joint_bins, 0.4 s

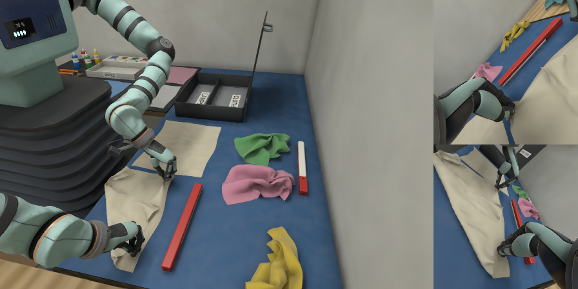R joints 66 62 -120 91 55 11 13, 399 -267 12, 3 4 -100, 54 84 5, 0, tips 12 40 104, 18 42 105, 6 40 105. L joints 54 13 -90 89 42 -97 133, 386 -42 28, 3 0 -100, -100 -3 -3, 0, tips 12 -33 104, 18 -39 105, 6 -38 105. Torso joints 355. Base. Camera 662 -528 527, -21 79 -58, 97 25 0

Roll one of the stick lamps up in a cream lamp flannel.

117 137 150 138 141 108 124 0 128 128 128 128 128 128 128 128 128 128 128 128 129 128 128 128 0 128 128 128 128 128 128 128 128 128 128 128 128 128
